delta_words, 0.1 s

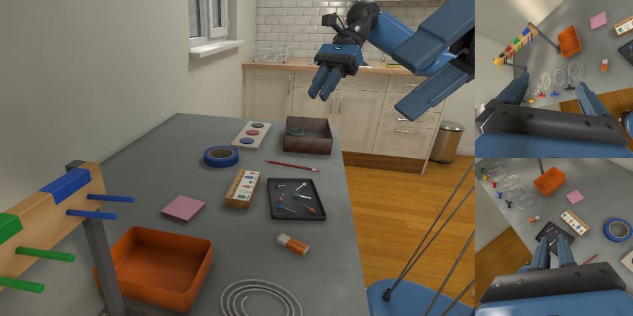R 192 153 661, -51 72 -47, -68 0 73, 19. L 185 60 300, -74 66 -11, 48 64 60, 94. Camera 409, 0 44 90, 100 0 0

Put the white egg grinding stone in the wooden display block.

R down 8 L down 9 tipaway 0
